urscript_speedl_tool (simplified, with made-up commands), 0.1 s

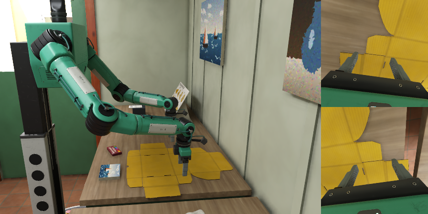R 99 589 1050, -2 99 10, 13 10 -99, 87. L 61 586 1399, 2 100 -9, 12 -10 -99, 82. Base. Camera 668, 0 27 96, 100 1 0

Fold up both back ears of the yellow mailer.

right: speedl(in_tool([0.003, 0.012, 0.119, 0.02, -0.01, 0.01]), a=5)
right: rq_move(138)
left: speedl(in_tool([0.005, -0.009, 0.113, 0.00, 0.00, 0.00]), a=5)
left: rq_move(139)
set_base([0.000, 0.000, 0.00])
